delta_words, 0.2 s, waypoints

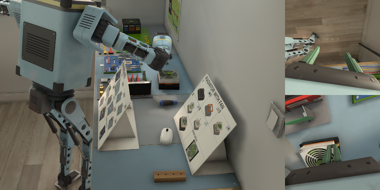R 131 945 1845, 0 100 1, -8 -1 100, 8. L -625 758 2076, -1 100 1, 20 -1 98, 82. Base. Camera 1021, 1 53 85, 100 -2 0

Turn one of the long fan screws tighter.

R tipaway 0 open 18 L up 1 away 1 open 1 B500500500
